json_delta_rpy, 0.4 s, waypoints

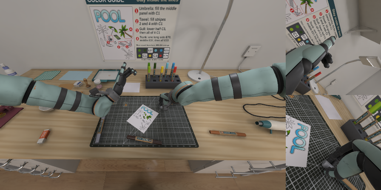R 614 -110 20, -1 2 -100, 95 33 0, 8, tips 12 29 105, 20 49 106, 5 50 105. L 613 27 223, -5 -89 45, -100 0 -10, 0, tips 54 -81 67, 19 -57 83, 4 -59 87. Base. Head 0 23. Camera 276 0 431, 72 0 -69, 0 -100 0

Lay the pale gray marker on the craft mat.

{"right": {"position": {"x": 0.2, "y": 0.2, "z": 0.7}, "grip": 0.20, "thumb": {"thumb_x": -0.1, "thumb_y": -5.4, "thumb_z": 0.1}, "index": {"index_x": -0.1, "index_y": 5.6, "index_z": 0.1}, "middle": {"middle_x": 0.0, "middle_y": 4.6, "middle_z": 0.1}}, "left": {"position": {"x": -0.5, "y": 0.4, "z": -0.2}, "rotation": {"roll": 0.3, "pitch": -0.3, "yaw": -0.4}, "thumb": {"thumb_x": -0.1, "thumb_y": 0.3, "thumb_z": -0.4}, "index": {"index_x": 0.0, "index_y": 0.3, "index_z": -0.3}, "middle": {"middle_x": -0.1, "middle_y": -0.5, "middle_z": 0.2}}, "base": {"forward": 0.0, "left": 0.5, "turn_left": 0.0}, "head": {"pan": 0.5, "tilt": 0.3}}
